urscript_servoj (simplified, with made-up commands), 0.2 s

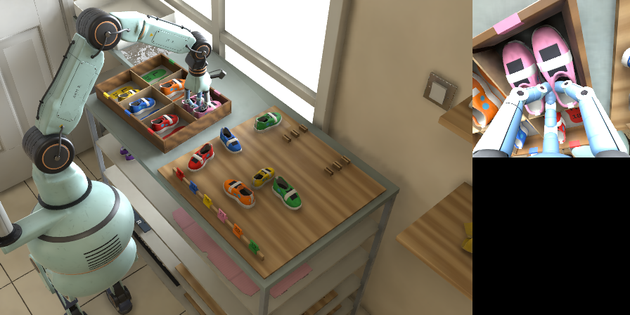R joints 92 35 90 15 57 128, -24 -545 877, 2 2 -100, -68 74 0, 2, tips 0 -7 147, 10 7 147, -6 2 146. Torso joints 165. Base. Camera -1265 308 2144, 54 -45 -71, -63 -77 1
servoj([1.5970, 0.6121, 1.5714, 0.2563, 1.0018, 2.2272])
rq_move(252)
set_thumb([0.000, -0.007, 0.147])
set_index([0.010, 0.007, 0.147])
set_middle([-0.006, 0.002, 0.146])
set_torso([0.165])
set_base([0.000, 0.000, 0.0000])

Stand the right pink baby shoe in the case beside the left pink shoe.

servoj([1.5962, 0.6136, 1.5747, 0.2571, 0.9964, 2.2269])
rq_move(255)
set_thumb([0.000, 0.002, 0.142])
set_index([-0.002, -0.002, 0.140])
set_middle([0.005, -0.003, 0.139])
